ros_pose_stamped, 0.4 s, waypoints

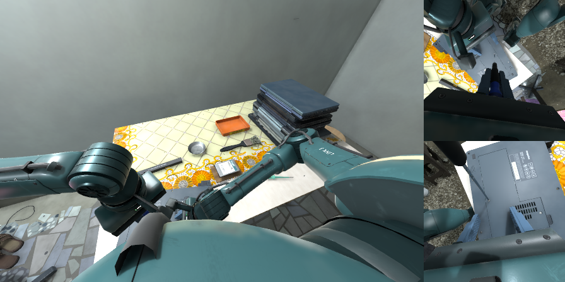R 264 32 39, 15 56 -82, 97 -25 1, 66. L 270 76 192, 1 0 -100, -49 87 0, 17. Base. Head -20 45. Camera 106 -28 573, 66 -24 -71, -34 -94 0
right_pose: {position: {x: 0.2643, y: 0.0320, z: 0.0393}, orientation: {x: -0.752, y: -0.586, z: -0.240, w: 0.182}}
right_gripper: {position: 0.0658}
left_pose: {position: {x: 0.2700, y: 0.0760, z: 0.1915}, orientation: {x: -0.254, y: 0.967, z: 0.000, w: 0.005}}
left_gripper: {position: 0.0166}
base: {forward: 0.0000, left: 0.0000, turn_left: 0.000}
head: {pan: -0.351, tilt: 0.784}

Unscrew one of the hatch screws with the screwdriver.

right_pose: {position: {x: 0.2655, y: 0.0324, z: 0.0376}, orientation: {x: -0.752, y: -0.586, z: -0.242, w: 0.179}}
left_pose: {position: {x: 0.2707, y: 0.0725, z: 0.1916}, orientation: {x: 0.229, y: 0.973, z: 0.002, w: 0.002}}
left_gripper: {position: 0.0000}
base: {forward: -0.0001, left: 0.0000, turn_left: 0.000}
